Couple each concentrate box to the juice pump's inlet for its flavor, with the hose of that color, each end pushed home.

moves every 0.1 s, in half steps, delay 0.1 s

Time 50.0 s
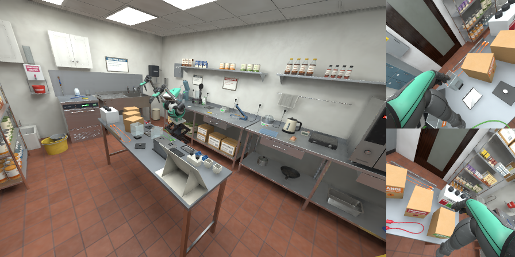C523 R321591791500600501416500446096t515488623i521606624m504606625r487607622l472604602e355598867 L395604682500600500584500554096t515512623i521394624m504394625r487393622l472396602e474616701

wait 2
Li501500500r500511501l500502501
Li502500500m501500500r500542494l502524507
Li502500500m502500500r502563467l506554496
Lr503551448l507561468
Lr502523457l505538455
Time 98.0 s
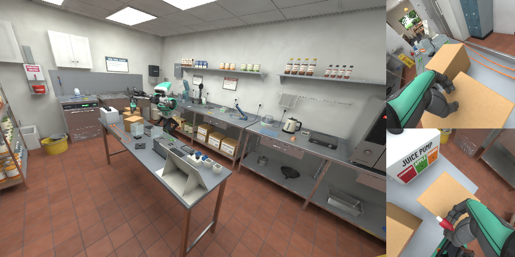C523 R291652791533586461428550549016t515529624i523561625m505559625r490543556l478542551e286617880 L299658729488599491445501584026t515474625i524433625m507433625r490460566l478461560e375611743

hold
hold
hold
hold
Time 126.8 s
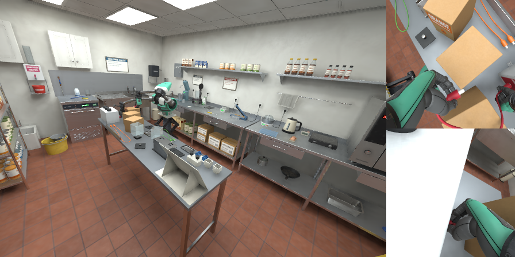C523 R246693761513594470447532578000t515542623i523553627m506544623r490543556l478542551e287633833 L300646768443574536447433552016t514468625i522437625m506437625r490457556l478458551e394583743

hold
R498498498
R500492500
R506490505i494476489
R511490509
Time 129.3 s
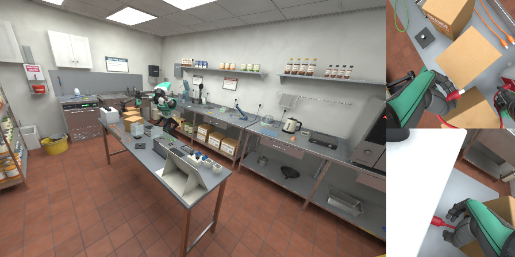C523 R247688764513594469444533576028t515525624i524568626m506568626r490540566l478539562e285631840 L300646767443574536447433552016t514468624i523437625m506437625r490457556l478458551e394583743

R511474511497466506500
R511474509497464506500l501500498
R511476509497462506500
R511476507498462504500t500499501i500502500m500502500
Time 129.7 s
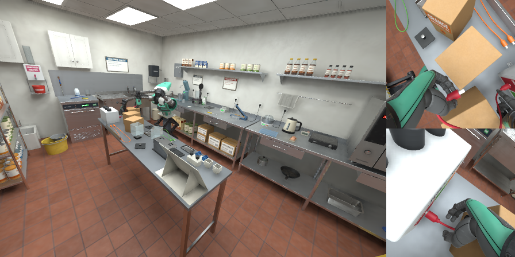C523 R250683766517594471427532560028t515525624i524568626m506568626r490540566l479539559e283628847 L300646767443574536447433552016t514468624i523437625m506437625r490457556l478458551e394583743

R511476507498462504500
R511478507496466504500t500499500
R509484507498474504500l500500501
R506490505498484502500
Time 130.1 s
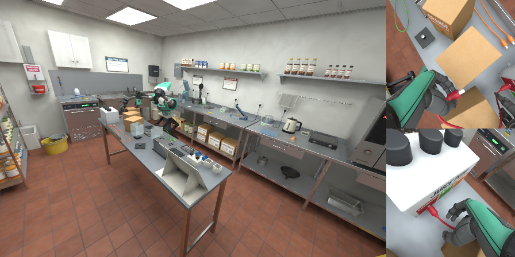C523 R252678768521594473413531539030t515524625i524569626m506570626r490540566l479539559e282627854 L300646767443574536447433552016t514468624i523437625m506437625r490457556l478458551e394583743

R502494502500492500500
hold
hold
Lt504472489m499513495
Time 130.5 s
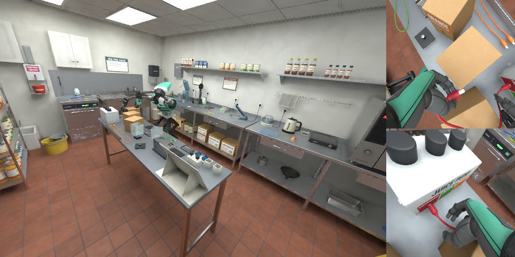C523 R252677768522594475411530534031t515524624i524569626m506570626r490540566l479539560e282626856 L300646767443574536447433552016t514468624i523437625m506437625r490457556l478458551e394583743

Rt500503500i500496500m500496500
R498504500500506500500t500504499i499497499m500497499
R492508497500512500500t501516496i499491498m500492497r500500498l500500498
R487516493502520498500t500501500i500499500m500499500r499500500l500500499
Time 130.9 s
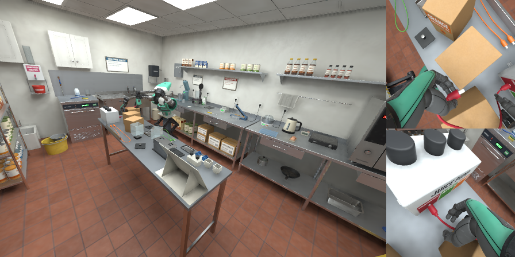C523 R252678768522594474412530536024t515527624i524566625m506567625r490540566l479539560e282626856 L300646767443574536447433552016t514468624i523437625m506437625r490457556l478458551e394583743

R485522490502528496500t501511497i499494498m500494498r500500499l500500499
R485530488502534496500t500494502i500503501m500502501r500500501l500500501
R487532491502536496500t501505499i500497499m500497499r500501500l500501500
R489532491502536496500t499493502i501504501m500503501r500500501l500500501
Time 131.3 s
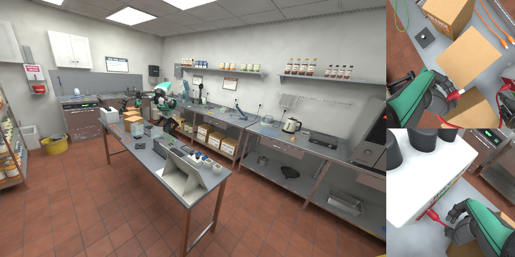C523 R249683766518594471422532554015t516533623i523563625m506563624r490540565l479539559e282628850 L300646767443574536447433552016t514468624i523437625m506437625r490457556l478458551e394583743

R493532489502536496500m500502501
R497530490502532496500
R501528490502528496500
R503520492500522498500
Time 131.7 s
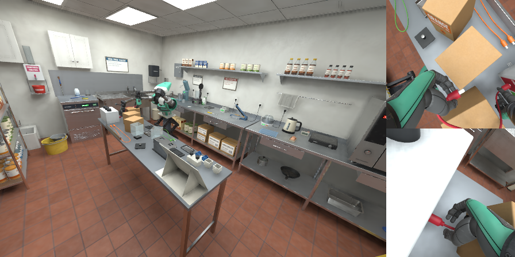C523 R247689764514594469438533571022t515529624i524565625m506565625r490540566l479539560e284631842 L300646767443574536447433552016t515468624i523437625m506437625r490457556l478458551e394583743

R503514494500514498500
hold
R500502500500502500500
hold
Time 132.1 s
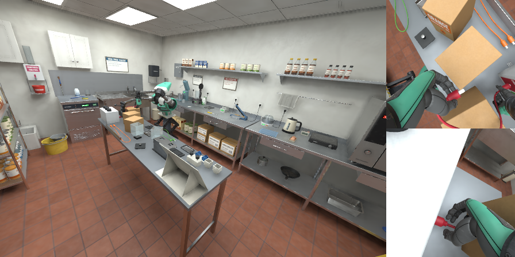C523 R247692763513594468445533577022t515528624i524566625m506565625r490540566l479539560e285632839 L300646767443574536447433552016t515468624i523437625m506437625r490457556l478458551e394583743

hold
Rl501500500
Rt500503500i500499500m500498500
Rt500505500i500496500m500496500
Rm500495500
Rt500504500i500496500m500495500
Rt500504500i500496500m500495500
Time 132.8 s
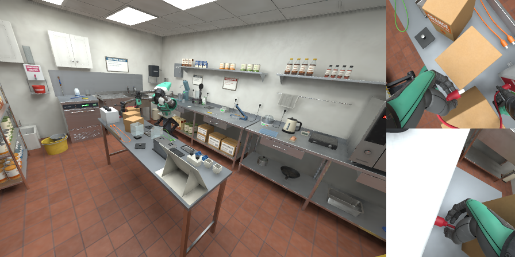C523 R247692763513594468445533577014t515533624i524562625m506561625r490540566l479539560e285632839 L300646767443574536447433552016t515468624i523437625m506437625r490457556l478458551e394583743

Ri500496500m500495500
Rt500504500i500496500m500495500
Rt500504500i500496500m500495500
Rt500504500i500496500m500495500
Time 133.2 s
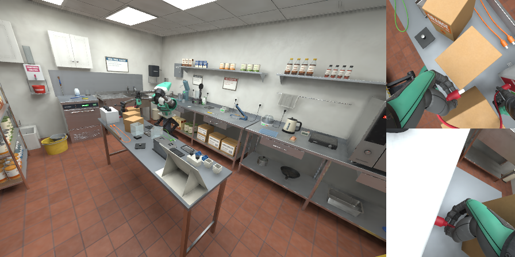C523 R247692763513594468445533577005t515536624i524557625m506555625r490540566l479539560e285632839 L300646767443574536447433552016t515468624i523437625m506437625r490457556l478458551e394583743

Rt500505500i500496500m500495500
Rt500506500m500495500
Rt500507500i499500500m500496500
Rt501511496i498494498m499496498
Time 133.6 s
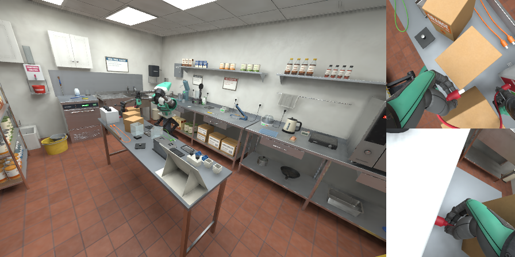C523 R247692763513594468445533577000t514538626i524555626m507549626r490540566l479539560e285632839 L300646767443574536447433552016t515468624i523437625m506437625r490457556l478458551e394583743

R500498498t503526489i497486495m498489494r500500497l500500498
R499498494t506538479i495479491m497483489
R497496492t506539477i495478490m497482488r500500497l500500497
R493496489t505538478i493480490r500500497
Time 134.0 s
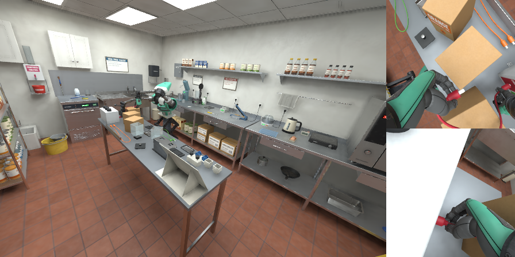C523 R247692762513594469445533577000t516542624i526554626m507547625r490540564l479539558e285632838 L300646767443574536447433552016t515468624i523437625m506437625r490457556l478458551e394583743

R491496489l500500497
R489498487i494479490r500500497
R486498484r500500497l500501498
R484498482l500501498
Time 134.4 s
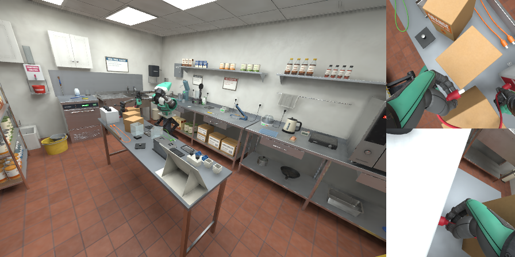C523 R247692762513594469445533577000t515544623i525554626m506545624r490540561l479539555e286632836 L300646767443574536447433552016t515468624i523437625m506437625r490457556l478458551e394583743

R484498480r500500497l500501498
R482498480t506535480l500501498
R480498478r500501498l500501498
R478498478l500501498
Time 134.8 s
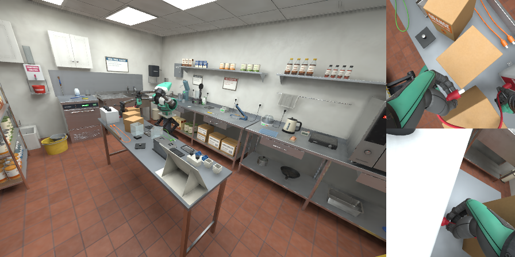C523 R247692762513594469445533577000t514545623i524555626m506545624r491540558l479541553e286633835 L300645768443574536447433552016t515468624i523437625m506437625r490457556l478458551e394583743

Rr499501499
R480496478r499501499
hold
Rr500501499l500500499
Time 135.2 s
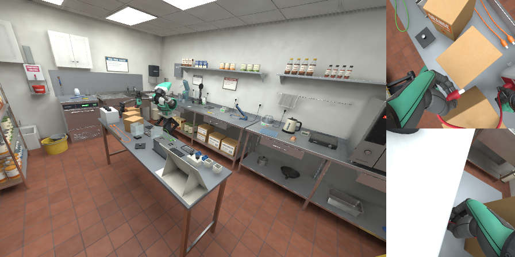C523 R246692760514594470445533577000t514546623i524555626m506546624r490542557l478542552e287633833 L300646767443574536447433552016t515468624i523437625m506437625r490457556l478458551e394583743

R484492484r500501499
R489494489 Li498515495m500513494
R496494496r500501499
R502496500
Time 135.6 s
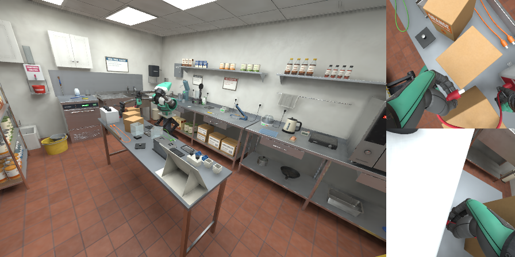C523 R246692761513594469445533577000t514546623i525555626m506546624r490542556l478542551e287633834 L300646767443574536447433552016t515468624i524437625m506437625r490457556l478458551e394583743

R506498505
R506498505
Rt505532481m498485490
Rt503521488i495486493m499493494r500499502l501499501
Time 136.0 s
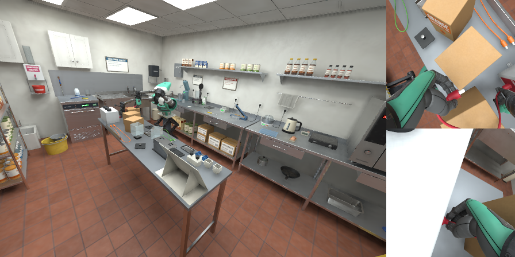C523 R247693761512594468445533577000t516546623i525555626m506545623r490543556l478542551e285633837 L299646766443574536446433552016t515468624i524437625m507437625r490457556l478458551e394583743

Rt500498498i498501498m500511500r500499504l500499502
Rt499481501i499511499m500522502r500497507l501498507
Rt497477503i501513500r500498508l501498507
Rt497479502i500512500m500515502l500499506
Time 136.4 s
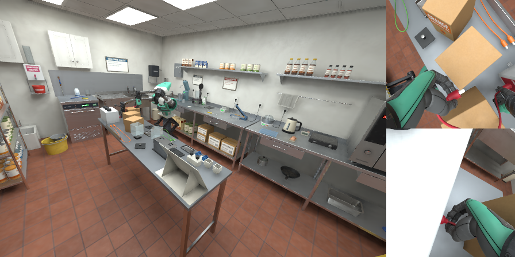C523 R247693761513594468445533577008t516537623i523561625m506559624r490540561l479540556e285633837 L300646767443574536447433552016t515468624i524437625m507437625r490457556l478458551e394583743

Rt499492501i500504500r500500502l500499504
Rt500499500m500502500r500500501l500500503
Rt501502500
hold
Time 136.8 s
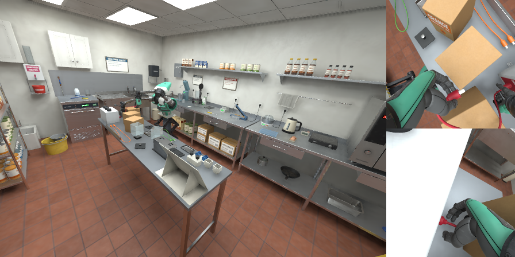C523 R247692762513594468445533577028t515525624i524568625m506568625r490540566l479539561e285633837 L300646767443574536447433552016t515468624i524437625m507437625r490457556l478458551e394583743

Rl500500501
hold
R502496500l500499500
R499482506
R497468510l501500499
R499464512500488502500l501500499
R505468511500476504500 Lt504473489i497515494
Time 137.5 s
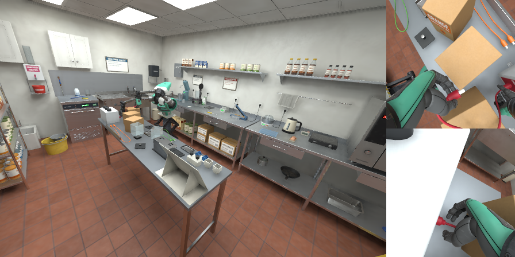C523 R247689762512594468445533577028t515525624i524568625m506568625r490540566l479539561e285631838 L300646767443574536447433552016t515468624i524437625m507437625r490457556l478458551e394583743

R509474511500468504500l500500499
R511476509500464504500
R511476509498462504500
R511476509498462504500t500498500i500502500m500502500
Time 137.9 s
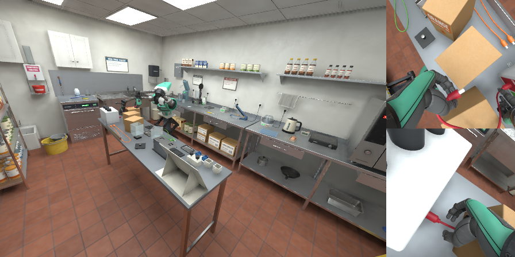C523 R248684765516594471430532564028t515525624i524568625m506568625r490540566l479539560e283629845 L300646767443574536447433552016t515468624i523437625m507437625r490457556l478458551e394583743

R511478509498464502500
R511478507498466502500i500501500
R508484505498474502500
R504488504498484502500
